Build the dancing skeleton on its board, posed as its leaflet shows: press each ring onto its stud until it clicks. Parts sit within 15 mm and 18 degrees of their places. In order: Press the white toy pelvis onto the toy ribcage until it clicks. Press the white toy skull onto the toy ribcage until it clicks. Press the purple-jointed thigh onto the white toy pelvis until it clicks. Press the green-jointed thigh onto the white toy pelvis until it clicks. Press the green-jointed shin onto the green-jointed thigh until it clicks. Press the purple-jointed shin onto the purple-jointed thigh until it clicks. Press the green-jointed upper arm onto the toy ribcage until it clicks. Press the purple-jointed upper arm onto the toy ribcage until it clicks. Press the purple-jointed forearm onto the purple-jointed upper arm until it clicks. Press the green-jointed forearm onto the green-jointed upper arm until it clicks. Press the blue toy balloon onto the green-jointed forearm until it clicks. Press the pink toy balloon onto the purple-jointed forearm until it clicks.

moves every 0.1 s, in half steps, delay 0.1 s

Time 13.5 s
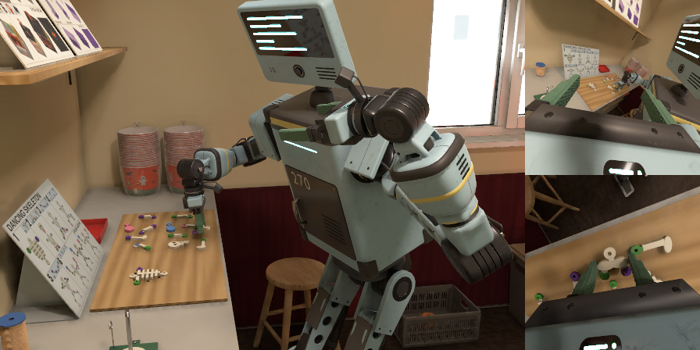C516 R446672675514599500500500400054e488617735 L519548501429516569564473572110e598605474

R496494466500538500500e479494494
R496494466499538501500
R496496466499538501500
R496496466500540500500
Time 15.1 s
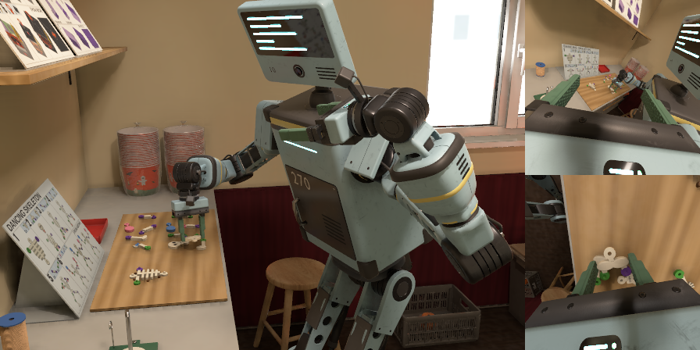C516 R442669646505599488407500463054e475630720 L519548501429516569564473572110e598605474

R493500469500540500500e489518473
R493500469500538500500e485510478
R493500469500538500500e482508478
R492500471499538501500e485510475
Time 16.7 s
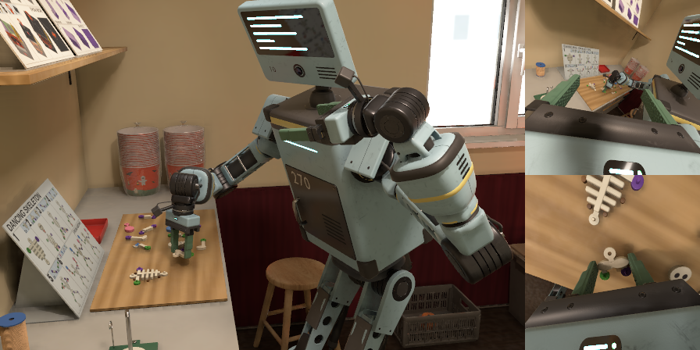C516 R436671620491599492431500573054e461636697 L519548501429516569564473572110e598605474

R494504472500538500500e482496472
R495504473500538500500e484496471
R495504473500538500500e482492472
R496508475500538500500e484496474
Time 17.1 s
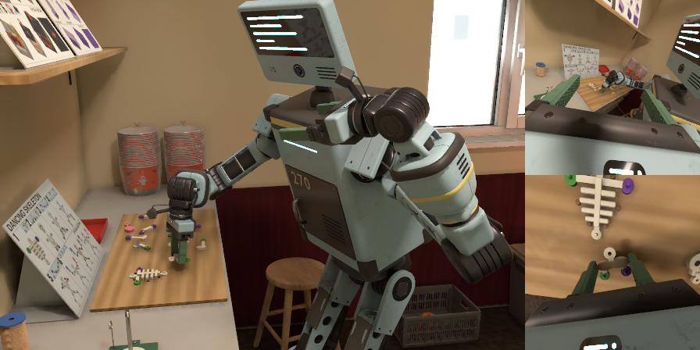C516 R435672614490599494456501590054e457635691 L519548501429516569564473572110e598605474

R497506477500538500500e484492476
R498510482500534500500e491498478
R497510486500530500500
R498508493500518500500
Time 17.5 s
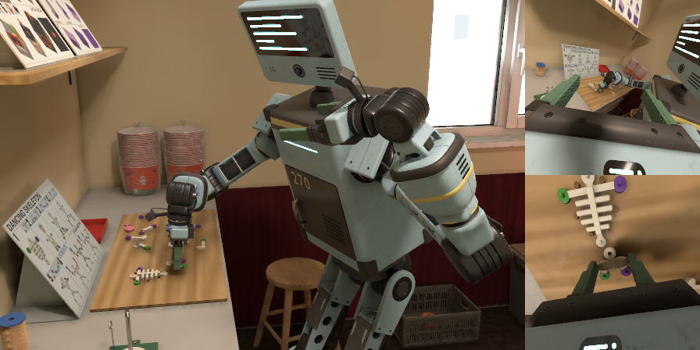C516 R434674609489599498481500598054e454634686 L519548501429516569564473572110e598605474

hold
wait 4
R501500501
hold
hold
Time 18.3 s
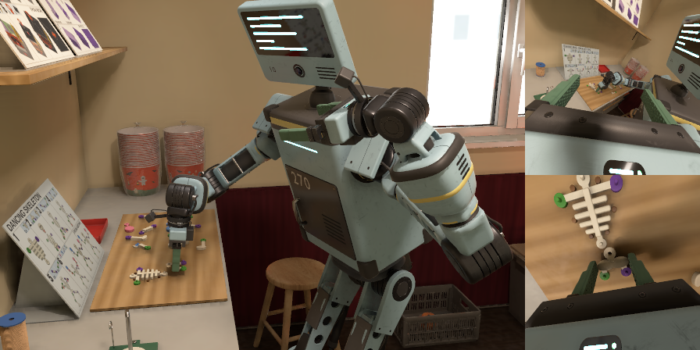C516 R434674608488599498486500599054e454635684 L519548501429516569564473572110e598605474

hold
R490500490
R482500481
R484504482
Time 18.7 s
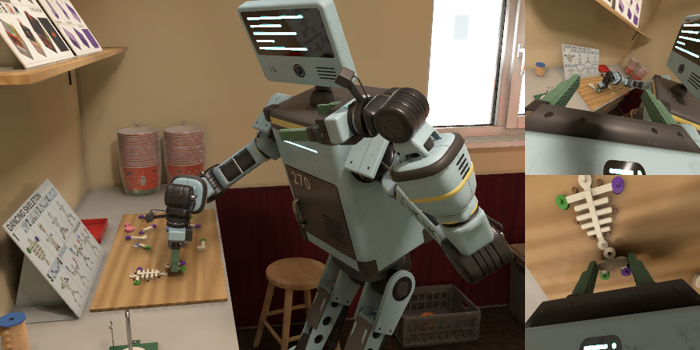C516 R433674607489599498486500599054e454635683 L519548501429516569564473572110e598605474

R490508488
R494510495
R499510499
R500512500
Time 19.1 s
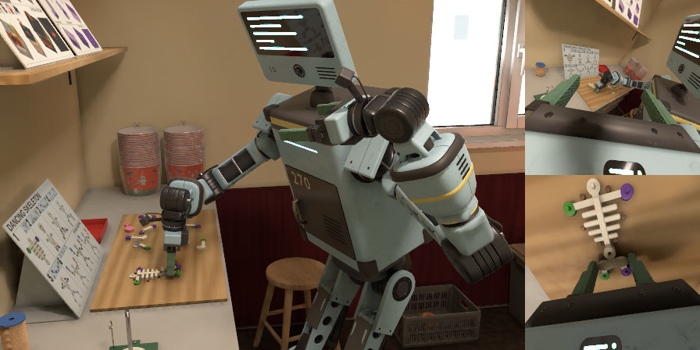C516 R431676605489599498486500599054e453635680 L519548501429516569564473572110e598605474

R500512500
R500512500
R500512500
R500510500
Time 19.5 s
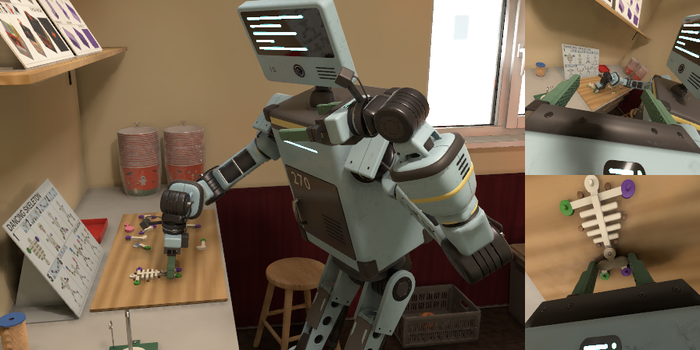C516 R431678605488599498486500599054e454636681 L519548501429516569564473572110e598605474

R500508500500500500500
R500506500
R500502500500500503509
R500500500
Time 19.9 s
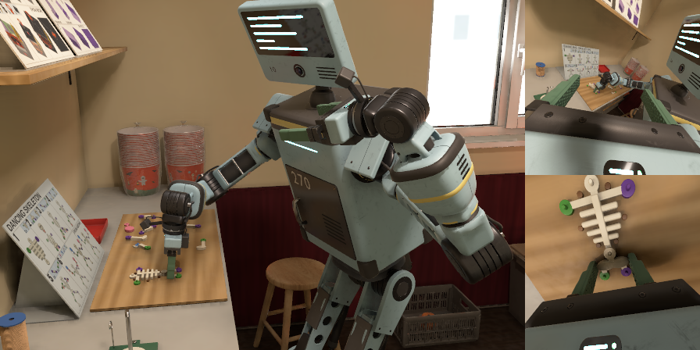C516 R431679605488599498486500599054e454636680 L519548501429516569564473572110e598605474

R500498500
hold
hold
R500498500
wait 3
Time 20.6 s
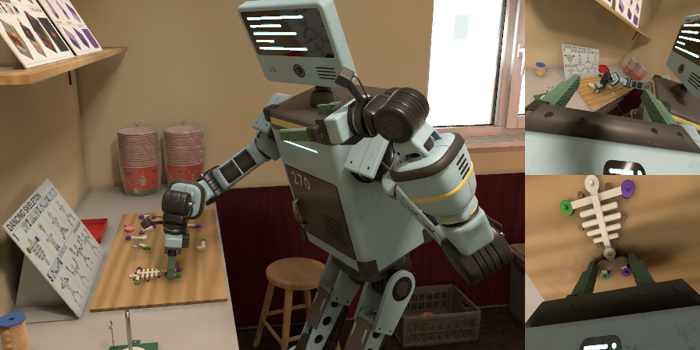C516 R431678605487599498486500599055e454636681 L519548501429516569564473572110e598605474

R500502500
R500504500500500500514
R500502500500500500512
hold
hold
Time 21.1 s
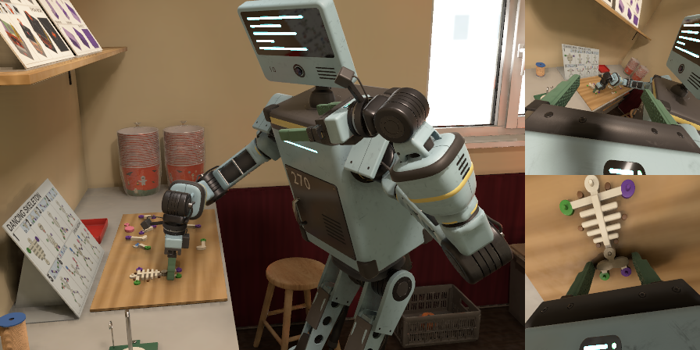C516 R431679605487599498486500599067e454636681 L519548501429516569564473572110e598605474

R500498500
R500482500
R500462503499500501500e483478506
R499454521499496510500e480462530
R497456544498492517500e492462555
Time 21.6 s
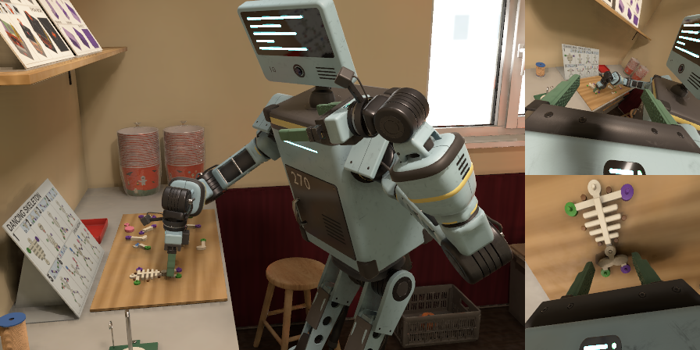C516 R431674605486599498486500599067e453634681 L519548501429516569564473572110e598605474

R498464567496490521500
R497474582495488526500
R494482594494488527500
R496486592495488526500
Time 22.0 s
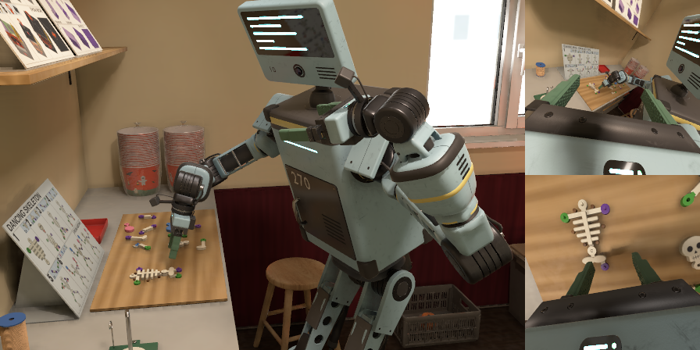C516 R430666619470595494479500598067e454626698 L519548501429516569564473572110e598605474

R499492557496492516500e537474568
R500498517e529518519
Re522544494
R499500499e525550488
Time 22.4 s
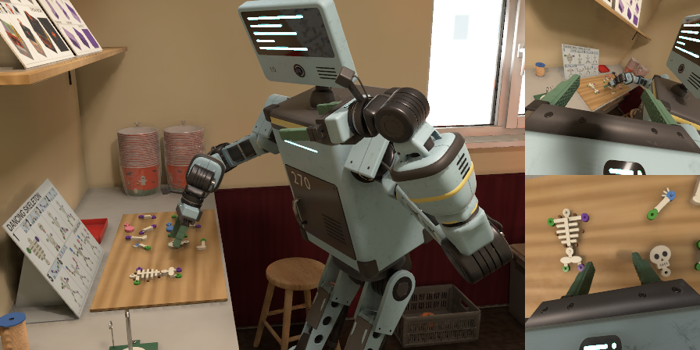C516 R430664631460591488473500596067e462621714 L519548501429516569564473572110e598605474

Re528552485
Re528550482
R500502500501500501500e531554479
Re533554474
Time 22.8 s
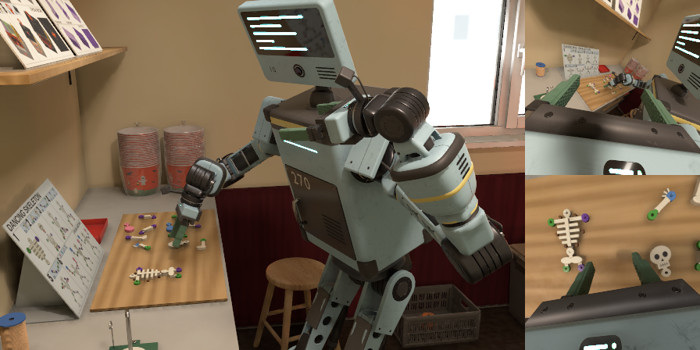C516 R430664631460591489473500596067e468632711 L519548501429516569564473572110e598605474

Re536554471
Re537554466
Re537552464
Re538550459
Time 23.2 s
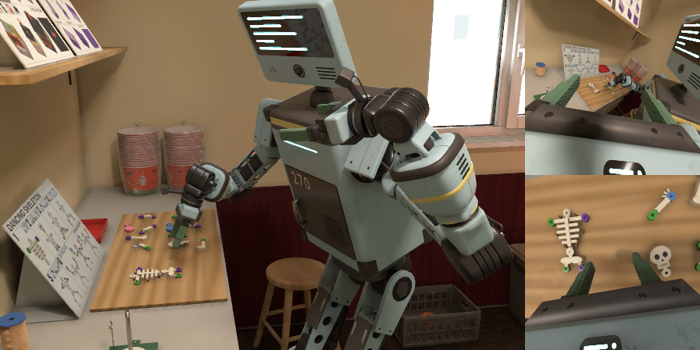C516 R430664631460591489473500596067e475643705 L519548501429516569564473572110e598605474

Re540548455
Re540546452
R501500501500500500503e540540452
R498502531497496509500e540508522
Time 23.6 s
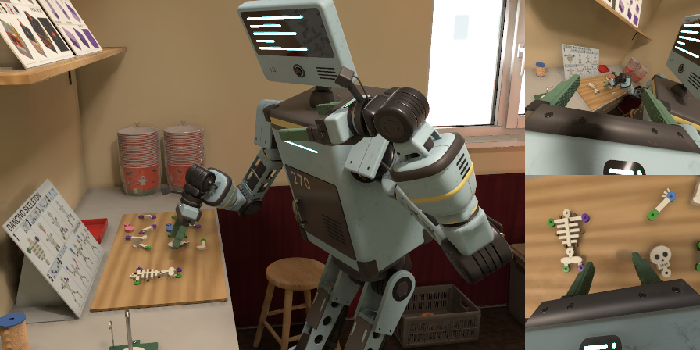C516 R430664631460591489473500596067e484654696 L519548501429516569564473572110e598605474

R495502575495492520496e546454620
R496506592492490526500e565430650
R498508586492488526500e590436621
R499518571492488523500e603454581
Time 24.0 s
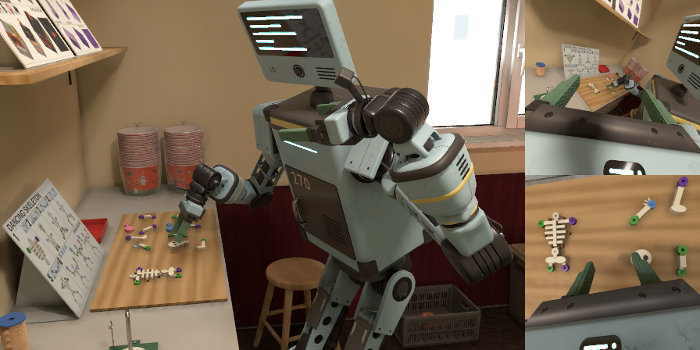C516 R429665644450585483469500595066e495648713 L519548501429516569564473572110e598605474

R497528558492488523500e601466554
R498528542495492517500e576478530
R501514520e536490512
hold
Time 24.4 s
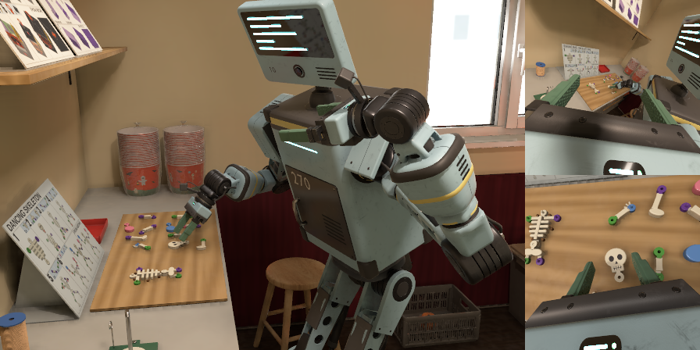C516 R429670657439575475461500592066e515640726 L519548501429516569564473572110e598605474

hold
hold
R500500500
R497502500
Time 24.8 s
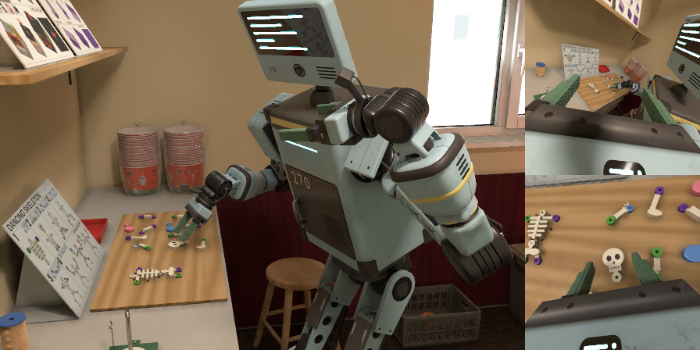C516 R429671658439575475461499592066e516640726 L519548501429516569564473572110e598605474

R481510493497500500500
R470520488
R476526491500502500500
R490524496
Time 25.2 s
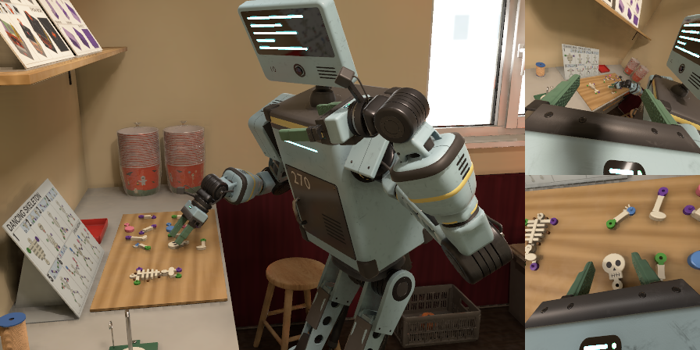C516 R424674656438574474461500592066e513641725 L519548501429516569564473572110e598605474

R499518499
R500512500
hold
R500502500
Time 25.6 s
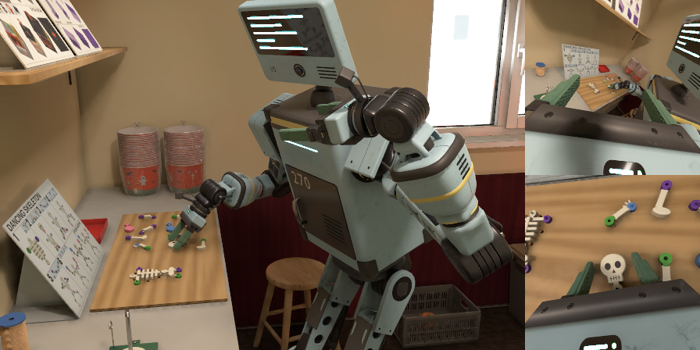C516 R424677656438574474462500592066e513643723 L519548501429516569564473572110e598605474

R500500500500500500460
R501500501500500500460
R500500500500500500460
R500500500500500500460
R500500500500500500490
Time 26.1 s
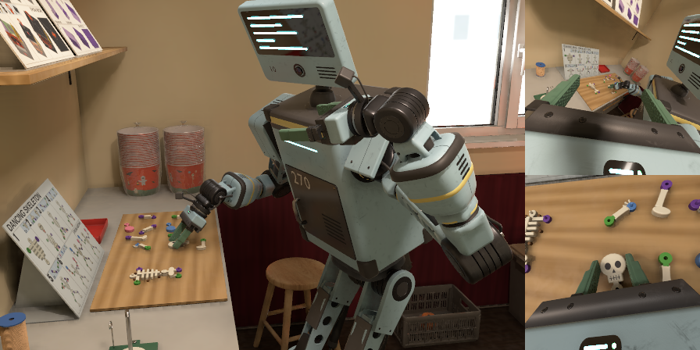C516 R424677656438574474462500592045e513643723 L519548501429516569564473572110e598605474

R500500500500500500490
R500500500500500500490
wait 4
R500482500
R497464497
R482462481500502500500
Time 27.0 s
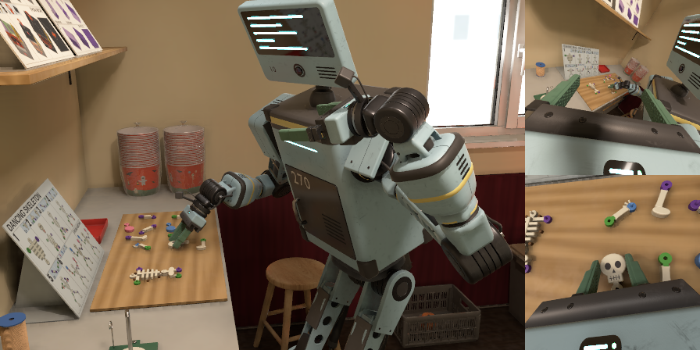C516 R424676656438574474462500592044e513643723 L519548501429516569564473572110e598605474

R465472461500506500500
R447480442500510500500e419534446
R437486430500510500500
R437488424499510501500e414528425
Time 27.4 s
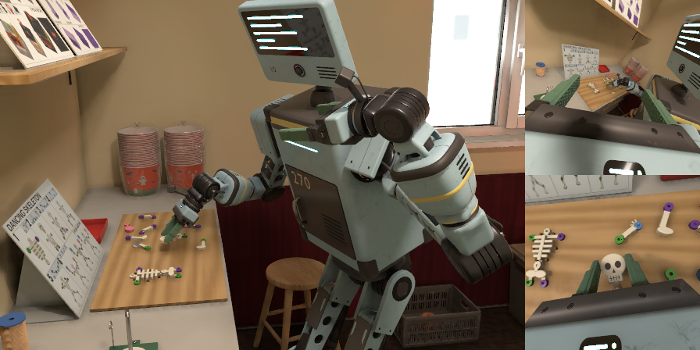C516 R417669648437574477466500594044e501647716 L519548501429516569564473572110e598605474

R441490422499508501500e397486455
R448496424500508500500e378446481
R454500429500508500500e382434482
R461504430499510501500e397438469
